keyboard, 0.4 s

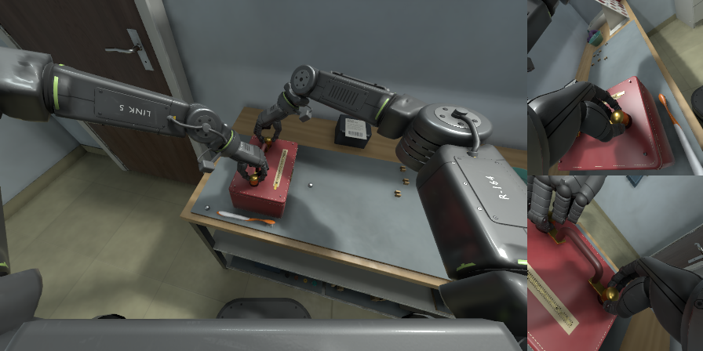R 15 406 462, 0 100 0, -100 0 3, 19, tips 12 23 104, 20 55 105, 5 55 104, -8 34 55, -18 33 50. L -28 408 309, 0 100 0, -99 0 -10, 14, tips 11 -27 103, 18 -55 105, 1 -51 103, -8 -34 52, -18 -33 47. Base. Head 0 52. Camera 1307, 0 79 61, 100 0 0

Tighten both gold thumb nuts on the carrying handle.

R> d1 e41 x19 thumb 3 19 -13 index -1 -11 -5 middle -1 -10 -5 ring 0 0 -4 little 1 1 -2 L> d1 e41 x14 thumb -3 14 14 index 1 -7 5 middle 1 -7 5 ring 0 0 -3 little 0 0 -2
